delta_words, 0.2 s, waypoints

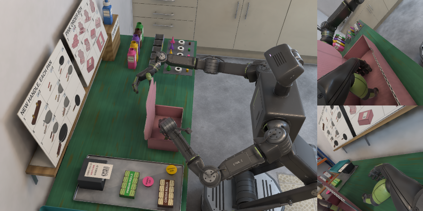R -62 1221 1294, 5 43 -90, -100 1 -5, 52, tips 15 13 124, 21 80 125, 4 80 125, -13 81 121, -28 82 109. L 64 1342 1084, -15 99 2, -12 1 -99, 52, tips 15 -13 124, 21 -80 125, 4 -80 125, -13 -80 121, -28 -83 109. Base. Camera 2160, 1 72 69, 100 -2 0

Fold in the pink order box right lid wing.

R near 2 tipaway 0 close 1t500500500m500500500l500500501 L down 10 near 2 tipaway 0 close 1t500499500i501499501m500501501r500500500 B500500500
